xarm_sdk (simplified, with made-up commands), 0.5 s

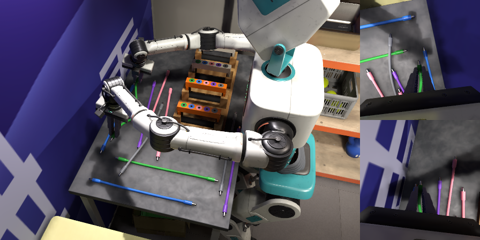R 642 -237 63, 21 -29 -93, -98 -6 -20, 13. L 630 88 66, 13 6 -99, 99 -11 13, 13. Base. Camera 175 808 1120, 16 -62 -77, -97 -24 0
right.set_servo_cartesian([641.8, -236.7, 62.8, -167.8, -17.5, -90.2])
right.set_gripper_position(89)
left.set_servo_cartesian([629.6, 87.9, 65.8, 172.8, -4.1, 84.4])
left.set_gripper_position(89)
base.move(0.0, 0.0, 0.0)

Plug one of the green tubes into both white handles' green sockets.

right.set_servo_cartesian([674.8, -172.5, 107.4, -154.6, -6.3, -106.6])
right.set_gripper_position(0)
left.set_servo_cartesian([644.7, 124.6, 100.9, 163.4, 9.4, 98.0])
left.set_gripper_position(1)
base.move(-0.1, 0.0, 0.0)
